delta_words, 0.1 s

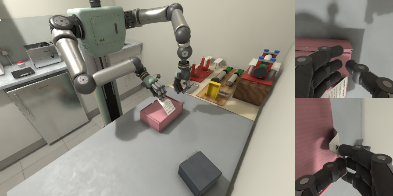R 66 457 632, 60 54 -59, 39 -84 -38, 0, tips 0 -6 144, 23 2 144, 0 8 147, -23 1 145. L 195 453 681, 4 100 -4, 71 -6 -70, 4, tips 0 12 145, 23 -10 147, 0 -10 146, -23 -10 147. Base. Camera 613, -2 59 80, 100 4 0

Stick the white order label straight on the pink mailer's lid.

R left 11 down 18 away 11 tipaway 0t500506497i500501500m500490496r500500500 L left 24 down 6 near 20 tipaway 0 open 1t500500500i500500500m500500500r500500500 B500500500
